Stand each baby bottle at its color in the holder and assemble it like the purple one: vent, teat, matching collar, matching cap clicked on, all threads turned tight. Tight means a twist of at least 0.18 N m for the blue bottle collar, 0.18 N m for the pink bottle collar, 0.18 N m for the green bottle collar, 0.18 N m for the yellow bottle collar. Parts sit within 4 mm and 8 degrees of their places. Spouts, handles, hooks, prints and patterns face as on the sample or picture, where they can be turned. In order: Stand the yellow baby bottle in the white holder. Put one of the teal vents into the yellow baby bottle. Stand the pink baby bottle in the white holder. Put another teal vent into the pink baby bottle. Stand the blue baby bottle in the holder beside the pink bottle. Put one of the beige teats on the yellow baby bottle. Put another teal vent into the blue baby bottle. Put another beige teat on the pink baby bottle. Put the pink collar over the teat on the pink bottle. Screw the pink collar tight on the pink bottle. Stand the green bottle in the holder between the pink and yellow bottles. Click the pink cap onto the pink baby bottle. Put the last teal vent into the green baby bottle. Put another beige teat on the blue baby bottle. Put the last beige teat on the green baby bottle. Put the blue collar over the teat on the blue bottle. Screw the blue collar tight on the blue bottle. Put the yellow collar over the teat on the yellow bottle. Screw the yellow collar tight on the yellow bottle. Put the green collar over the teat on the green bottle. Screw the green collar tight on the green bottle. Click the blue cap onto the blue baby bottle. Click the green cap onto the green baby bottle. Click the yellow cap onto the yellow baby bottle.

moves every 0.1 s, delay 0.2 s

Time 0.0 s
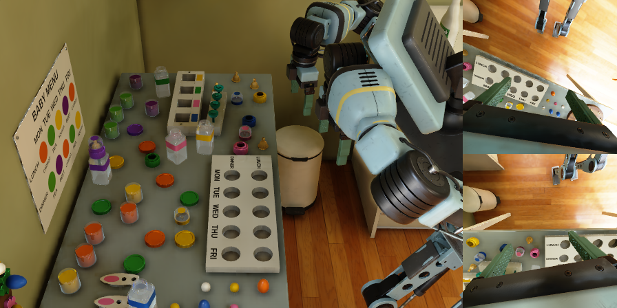C540 R551715568499600500519500402110e603674624 L559688483500600500519500402110e576652410

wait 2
R498500501
R495500504498501501500
R491499507497502502500
R488499510497503502500e501509502
R485500512497503502500e501508502
R482500514495504502500e500514503
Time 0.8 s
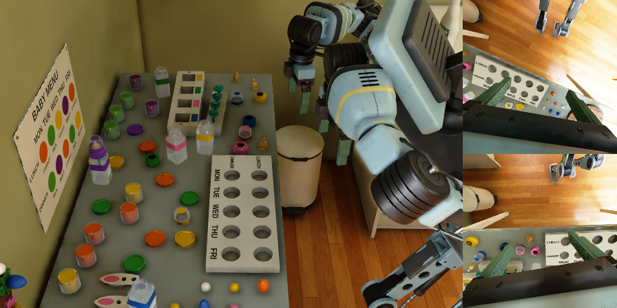C540 R548715571497600496517497401110e603677625 L559688484500600500519500402110e576653410

R480502516495504502500e498520504
R478504518495504502500e496521503
R476506519495504502500e495521502
R475508519494503502500e491524501
R473510517495503502500e488525499
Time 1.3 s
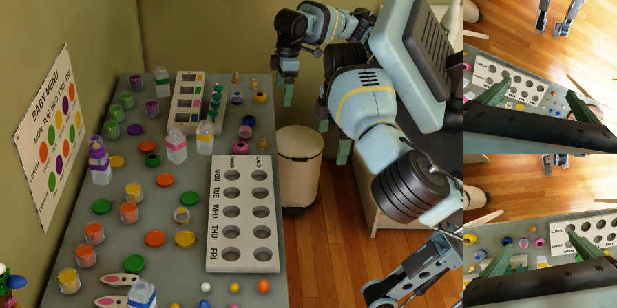C540 R537716579493599487510487401110e601687627 L559688484500600500519500402110e576652410

R471512516496502501500e484524498
R471515514496501500500e481522495
R470515512497501500500e480521493
R470515509498500499500e475518490
R470514505499498499500e473513488
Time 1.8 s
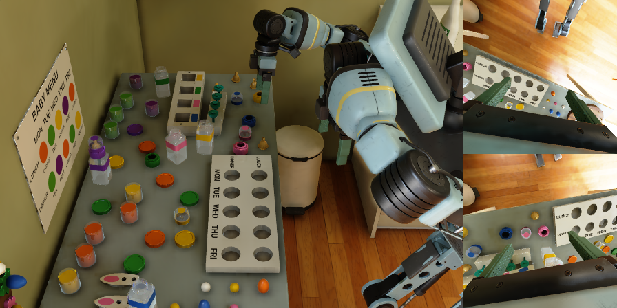C540 R521723588492597478507478403110e592700624 L559688483500600500519500402110e576652410

R470513502501498499500e474509487
R471511500503497499500e472505485
R472508499504497498500e473502484
R473506498504497498500e473499483
R475502497505496499500e474495483
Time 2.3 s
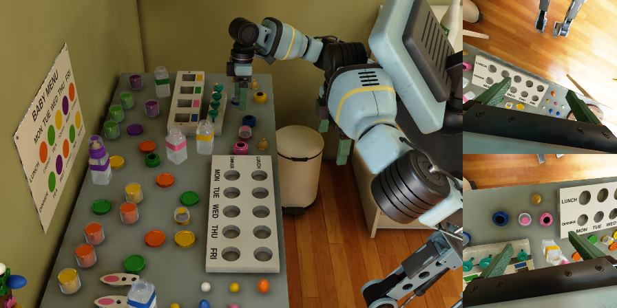C540 R505729589496598479511480403110e577705616 L559688483500600500519500402110e576652410

R477499497506496499500e476492483
R479496498507497499500e480490484
R481494499507498500500e481489485
R484492499506498500500e484489486
R487491500506498500500e487488488
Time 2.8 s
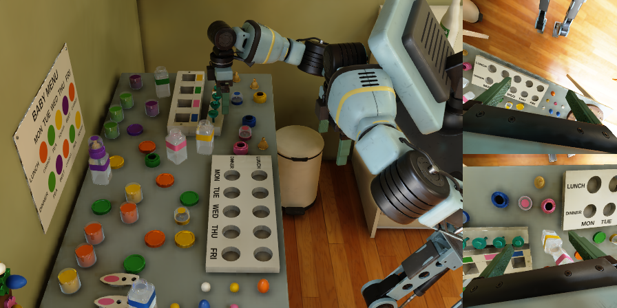C540 R493728587499599490516490402110e564700607 L559688483500600500519500402110e576653410

R489491500506498500500e489489489
R492492500505499500500e491492491
R494493500503499500500e495493494
R496496501502499500500
hold
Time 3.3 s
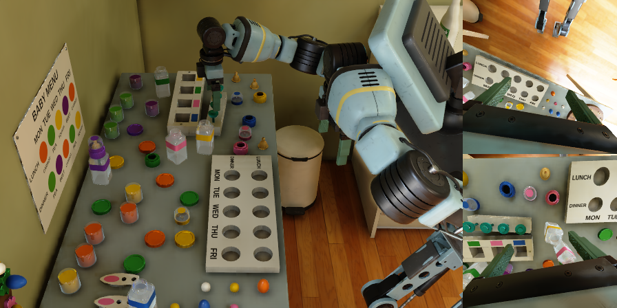C540 R487724587500600499519499402110e559695601 L559688483500600500519500402110e576652410

hold
hold
R497502496500508500500
R494505492500516500460
R490511486500518500460
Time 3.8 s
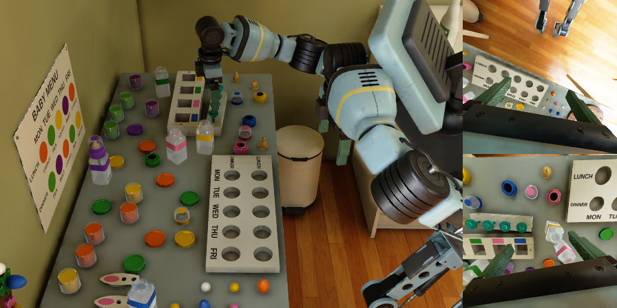C540 R486724587500600500515500401110e558695600 L559688484500600500519500402110e576652410

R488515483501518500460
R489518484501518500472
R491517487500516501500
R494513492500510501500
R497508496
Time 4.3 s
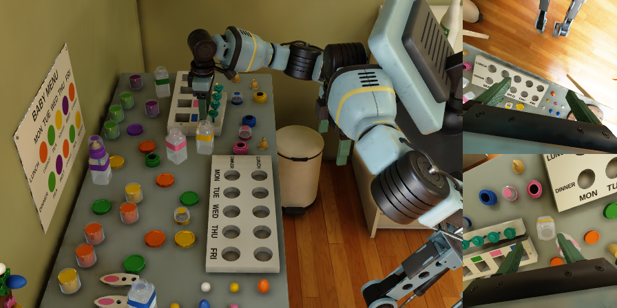C540 R481731579500600500482500402068e553698595 L559688483500600500519500402110e576652410

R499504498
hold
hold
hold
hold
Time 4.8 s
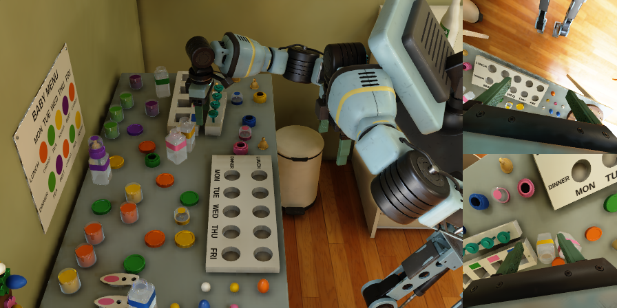C540 R480734578500600500479500402068e553699594 L559688483500600500519500402110e576652410

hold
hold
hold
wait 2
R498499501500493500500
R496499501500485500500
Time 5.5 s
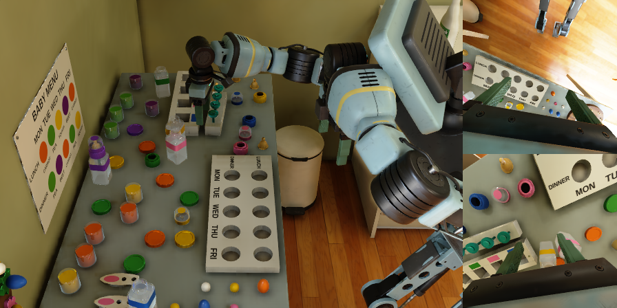C540 R480734578500600500479500402068e553699594 L559688483500600500519500402110e576652410

R495499500500482499500
R495498500500482499500
R495498500500482500500
R495498501500483500500
R495498501500483500500
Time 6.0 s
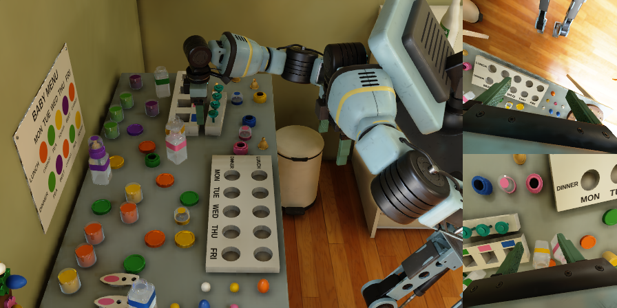C540 R478733578500600500507500400068e551698591 L559688483500600500519500402110e576652410

R495498501500482500500
R494499501500482500500
R494499501500483500500
R495499501500483500500
R495499501500482500500e497493495
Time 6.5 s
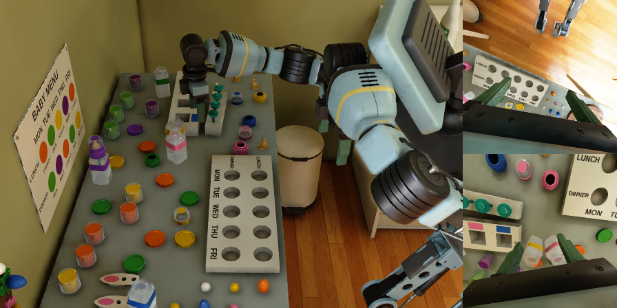C540 R475732579500600500539500408068e549696588 L559688483500600500519500402110e576652410

R495499501500482500500
R495498500500483500500
R495500500500483499500
R494500501500482499500
R494500501500482500500
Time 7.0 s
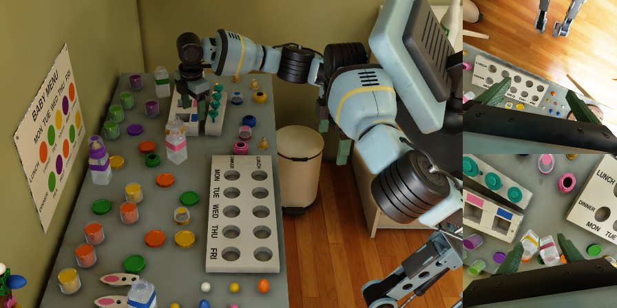C540 R473732579500600500567500426068e547694584 L559688484500600500519500402110e576652410

R495499501500483500500
R495499501500483500500
R495500501500482500500
R495501501500482500500
R494502501500484500500
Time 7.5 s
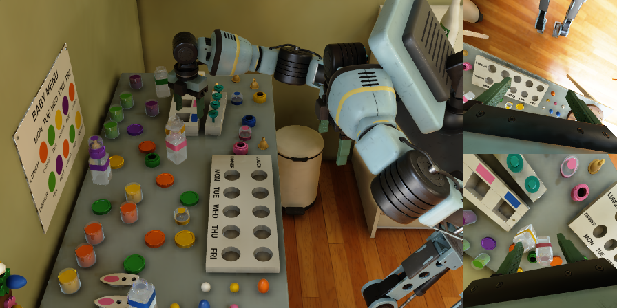C540 R470731579500600500588500452068e545692579 L559688484500600500519500402110e576652410

R493504501500489500500
R493504501500495500500
R495503500
R498501500
hold
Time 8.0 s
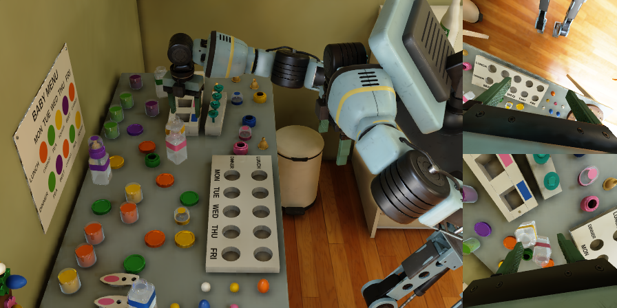C540 R466733580500600500596500471068e542690571 L559688483500600500519500402110e576652410

hold
hold
hold
Le497505501
Le493512502
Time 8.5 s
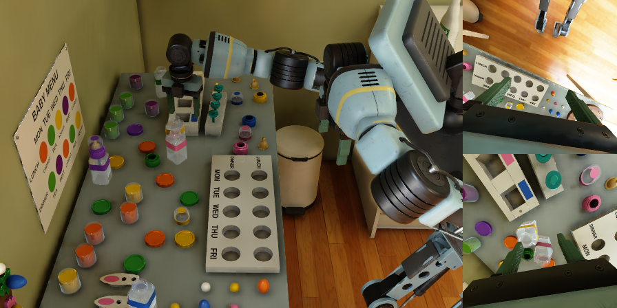C540 R466733580500600500596500471068e542690571 L559688483500600500519500402110e576652410

Le490517503
hold
hold
hold
B502499500
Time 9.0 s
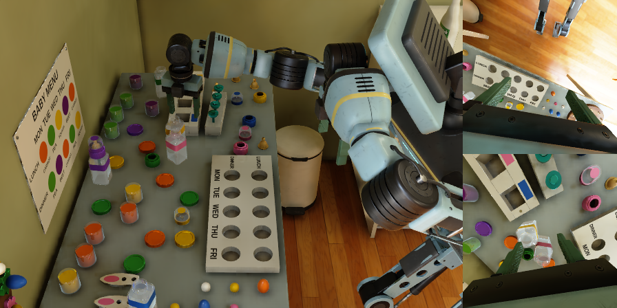C540 R466733580500600500596500471068e542690571 L559688483500600500519500402110e573657411

B511495500
B522490500
B529488500
B524490500
B512495500
hold
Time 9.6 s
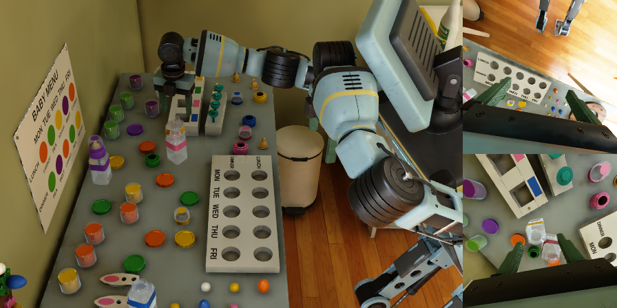C540 R456734582500600500596500471068e531690573 L548688486500600500519500402110e562657413

hold
hold
hold
hold
hold
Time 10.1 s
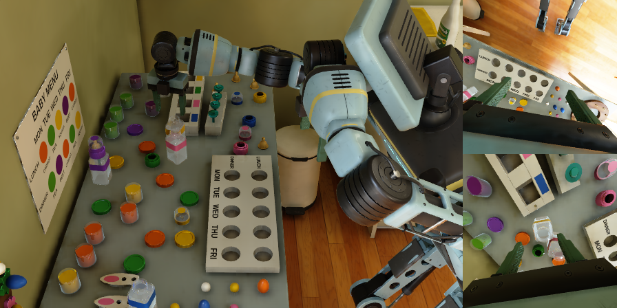C540 R455733582500600500596500471068e530690573 L548688486500600500519500402110e562657414

hold
hold
hold
R504506499500501500500
R508512497500503500500
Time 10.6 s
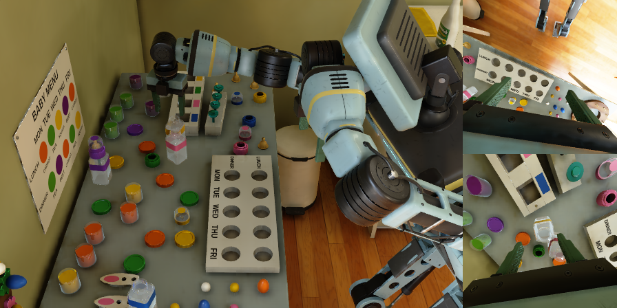C540 R455733582500600500596500471068e530690573 L547688486500600500519500402110e561657414

R508520498500503500500
R504526499500503500500
R502529499
R501527499
R500520500
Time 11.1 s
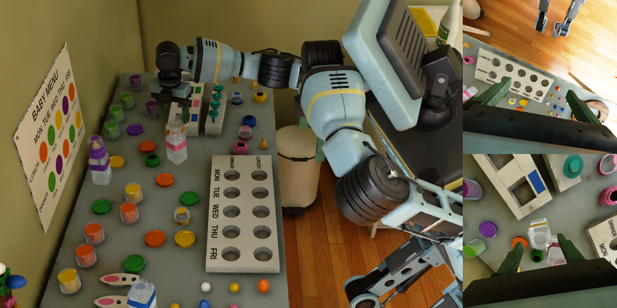C540 R457743581500600500594500466068e534699583 L547688486500600500519500402110e561657414

R500513501
R500507500
hold
hold
R500500500500500500468
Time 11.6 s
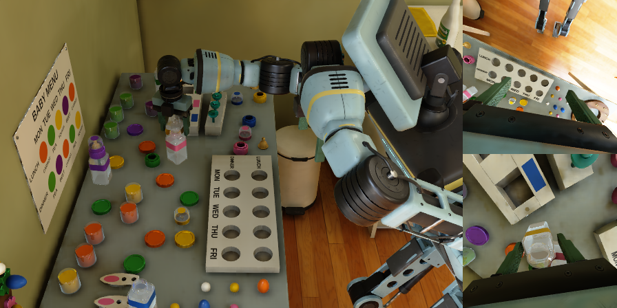C540 R457751581500600500594500466068e534702584 L547688486500600500519500402110e561657414

hold
hold
hold
hold
hold
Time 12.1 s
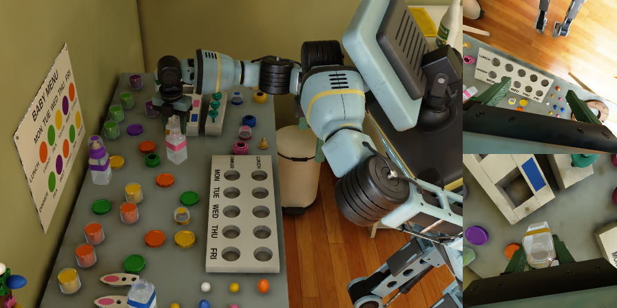C540 R457751581500600500594500466047e534702584 L547688486500600500519500402110e561657414

R500492500 L501502493e504495492
R500481500 L503505485500500500460e508492481
R500466500 L506509473500500500460e507499471
R500455499 L508514463500500500465e506508462
R500449499500502500500 L508518457e507513457
R500448497500504500500 L508519455e510515455
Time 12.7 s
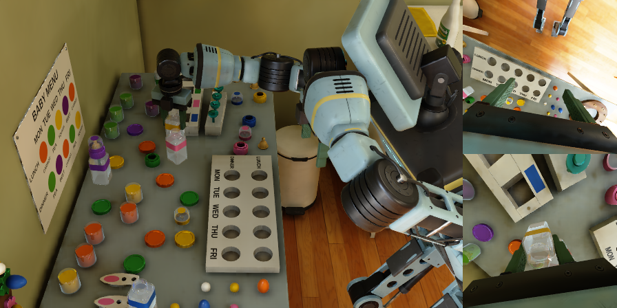C540 R457741581500600500594500466047e533696582 L549691478500600500519500402082e564657402

R503456491500508500500 L509519455e513517455
R507466483500513500500 L509520454e516518456
R512480470500515501500 L509520455e519519457
R517491458500515501500e506507516 L509519455e522519459
R521499452500515500500e505505513 L509519454e526520460
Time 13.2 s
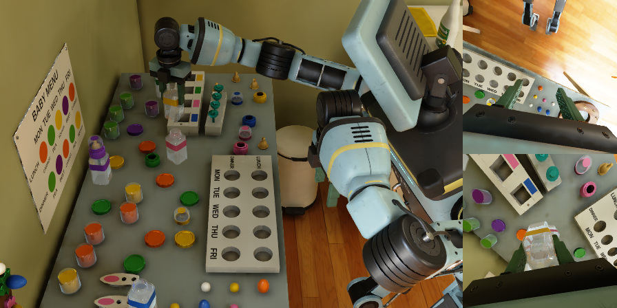C540 R460717576500600500588500452047e533687581 L554701453499600500519500402068e572666378

R521500450499515500500e504497508 L509519454e529519463
R522502449499515499500e503494503 L509520456
R522502449499515499500e500490498 L508519459
R521503449499515500500e498491494 L507518466
R521503450499515500500e496495491 L505516474
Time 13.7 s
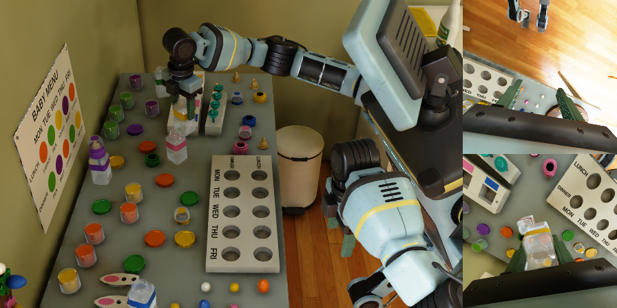C540 R471716550499600501571501430047e535685585 L559712429499600500519500402068e589677357

R520501450499515500500 L503513484
R520504452500515499500 L502511491
R517503459499515500500 L500504496
R514507468499515500500
R509507478500511500500
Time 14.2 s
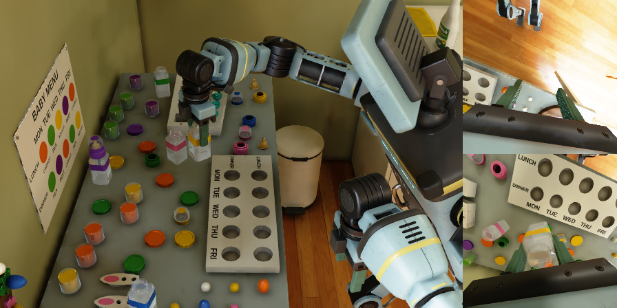C540 R482717524500600501549501413047e532685577 L561719418500600500519500402068e596683352

R505507487500506500500
R502505494
hold
hold
hold
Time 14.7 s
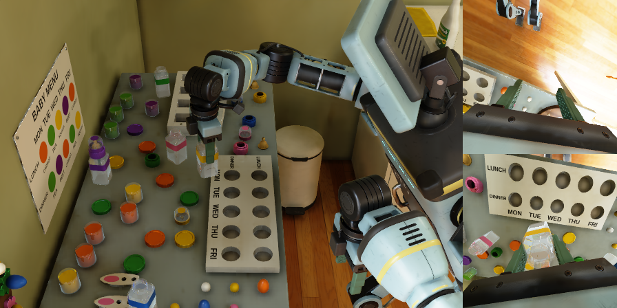C540 R486721515500600500536500407047e531686574 L561720418500600500519500402068e596683352

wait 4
B501497498
B503493496
B504490494
B506487493
B507484491
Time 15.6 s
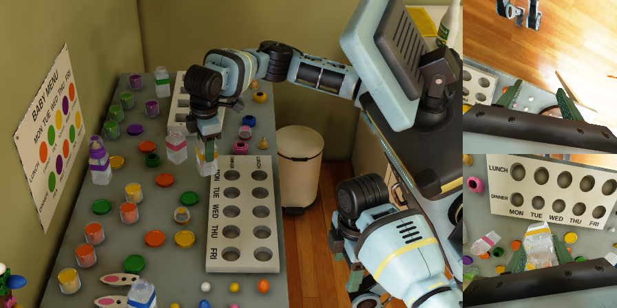C540 R485721519500600500535500406047e530686578 L558720421500600500518500402068e593683354

B509481489
R500500501 B510478488
B511475486
B511472485
B512470483
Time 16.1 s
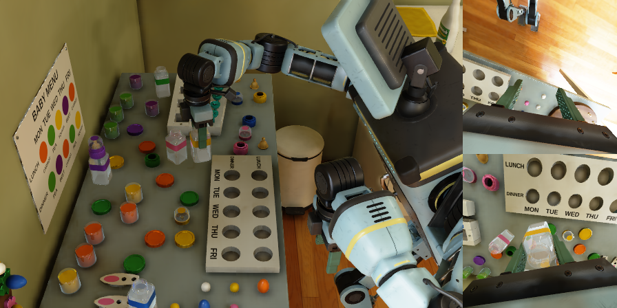C540 R479721535500600500531500405047e527686592 L549720434500600500514500401068e581683366

B514468482
B515466481
B515464481
B516463479
B516462478
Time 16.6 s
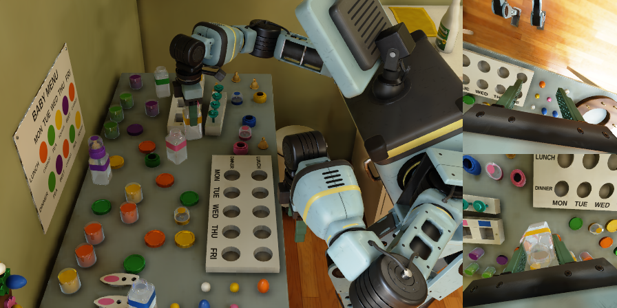C540 R472721562500600500525500403047e524686615 L535720457500600500508500400068e562683387

B516461478
B517461479
B517461478
B517461478
B516461478
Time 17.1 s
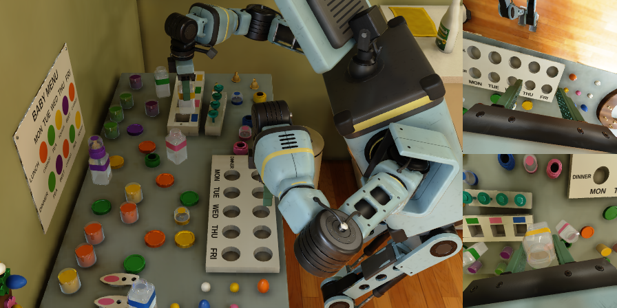C540 R466721595500600500517500401047e522686644 L520720485500600500499500400068e541683413

B516461478
B516462479
B516463480
B515465481
B514467481
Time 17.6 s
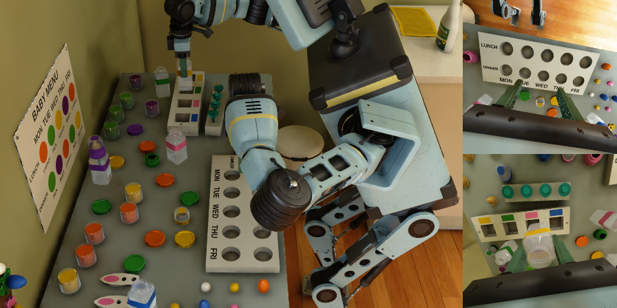C540 R463721628500600500509500400047e523686672 L507720513500600500491500400068e523683440

B513469482
B512471484
B512473485
B511476487
B509479488
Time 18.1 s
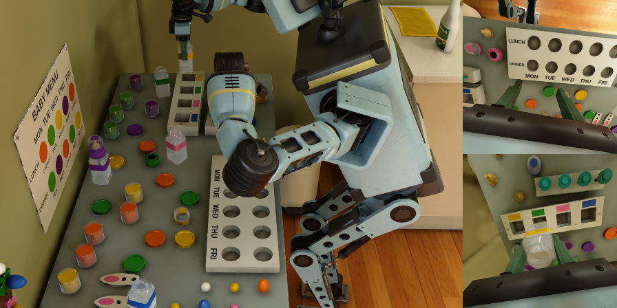C540 R462721654500600500502500400047e525686694 L499720537500600500485500401068e510683462

B508482490
B506485491
B505488493
B504491495
B503494497
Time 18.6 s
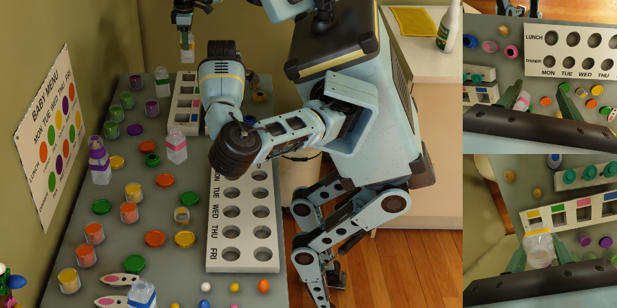C540 R463721669500600500498500400047e527686706 L495720551500600500481500402068e503683476

hold
hold
hold
R500505499
R499512500
